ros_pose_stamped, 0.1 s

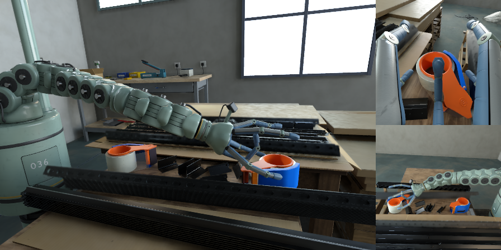R 899 281 81, 79 45 -41, 4 -70 -71, 132, tips 0 -100 191, 95 -31 192, 45 62 191, 23 -32 116, -68 -22 192. Camera 1040 -326 352, -55 79 -27, 83 56 -5
pose: {position: {x: 0.8993, y: 0.2812, z: 0.0808}, orientation: {x: -0.824, y: 0.153, z: -0.416, w: 0.352}}
gripper: {position: 0.1319}
thumb: {thumb_x: 0.0000, thumb_y: -0.1004, thumb_z: 0.1914}
index: {index_x: 0.0951, index_y: -0.0309, index_z: 0.1915}
middle: {middle_x: 0.0452, middle_y: 0.0622, middle_z: 0.1915}
ring: {ring_x: 0.0231, ring_y: -0.0317, ring_z: 0.1161}
little: {little_x: -0.0681, little_y: -0.0221, little_z: 0.1919}

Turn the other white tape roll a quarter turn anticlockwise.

pose: {position: {x: 0.8991, y: 0.2816, z: 0.0791}, orientation: {x: -0.824, y: 0.153, z: -0.416, w: 0.352}}
gripper: {position: 0.1316}
thumb: {thumb_x: 0.0000, thumb_y: -0.1001, thumb_z: 0.1915}
index: {index_x: 0.0950, index_y: -0.0309, index_z: 0.1916}
middle: {middle_x: 0.0453, middle_y: 0.0620, middle_z: 0.1916}
ring: {ring_x: 0.0227, ring_y: -0.0317, ring_z: 0.1164}
little: {little_x: -0.0683, little_y: -0.0218, little_z: 0.1918}
